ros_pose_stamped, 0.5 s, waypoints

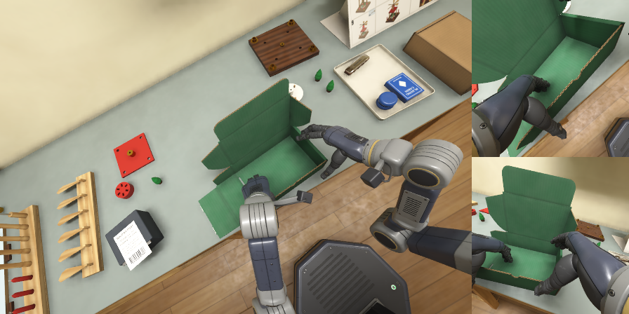R 504 -126 932, 28 43 -86, 95 -22 21, 96, tips 15 -12 123, 21 106 124, 4 106 125, -13 107 122, -28 104 102. L 511 29 835, -21 0 -98, -90 40 19, 96, tips 15 12 123, 21 -106 124, 4 -101 127, -13 -107 121, -28 -104 102. Base. Camera 413 84 1484, 38 -9 -92, -62 -77 -18
right_pose: {position: {x: 0.5043, y: -0.1265, z: 0.9320}, orientation: {x: -0.736, y: -0.622, z: -0.255, w: 0.075}}
right_gripper: {position: 0.0960}
right_thumb: {thumb_x: 0.0149, thumb_y: -0.0122, thumb_z: 0.1228}
right_index: {index_x: 0.0214, index_y: 0.1057, index_z: 0.1239}
right_middle: {middle_x: 0.0036, middle_y: 0.1064, middle_z: 0.1254}
right_ring: {ring_x: -0.0126, ring_y: 0.1068, ring_z: 0.1218}
right_little: {little_x: -0.0277, little_y: 0.1039, little_z: 0.1025}
left_pose: {position: {x: 0.5108, y: 0.0295, z: 0.8346}, orientation: {x: 0.547, y: -0.831, z: -0.056, w: 0.089}}
left_gripper: {position: 0.0960}
left_thumb: {thumb_x: 0.0152, thumb_y: 0.0123, thumb_z: 0.1230}
left_index: {index_x: 0.0209, index_y: -0.1058, index_z: 0.1241}
left_middle: {middle_x: 0.0045, middle_y: -0.1006, middle_z: 0.1266}
left_ring: {ring_x: -0.0127, ring_y: -0.1065, ring_z: 0.1213}
left_little: {little_x: -0.0278, little_y: -0.1045, little_z: 0.1021}
base: {forward: 0.0000, left: 0.0000, turn_left: 0.000}

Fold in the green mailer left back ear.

right_pose: {position: {x: 0.4882, y: -0.1309, z: 0.9226}, orientation: {x: -0.689, y: -0.714, z: -0.113, w: 0.053}}
right_thumb: {thumb_x: 0.0150, thumb_y: -0.0128, thumb_z: 0.1227}
right_index: {index_x: 0.0213, index_y: 0.1059, index_z: 0.1238}
right_middle: {middle_x: 0.0037, middle_y: 0.1066, middle_z: 0.1253}
right_ring: {ring_x: -0.0126, ring_y: 0.1067, ring_z: 0.1218}
right_little: {little_x: -0.0276, little_y: 0.1040, little_z: 0.1026}
left_pose: {position: {x: 0.4957, y: 0.0508, z: 0.8337}, orientation: {x: 0.520, y: -0.843, z: -0.019, w: 0.136}}
left_gripper: {position: 0.0959}
left_thumb: {thumb_x: 0.0152, thumb_y: 0.0115, thumb_z: 0.1231}
left_index: {index_x: 0.0211, index_y: -0.1053, index_z: 0.1243}
left_middle: {middle_x: 0.0043, middle_y: -0.1055, middle_z: 0.1250}
left_ring: {ring_x: -0.0130, ring_y: -0.1060, ring_z: 0.1216}
left_little: {little_x: -0.0276, little_y: -0.1045, little_z: 0.1022}
base: {forward: 0.0002, left: 0.0000, turn_left: 0.000}
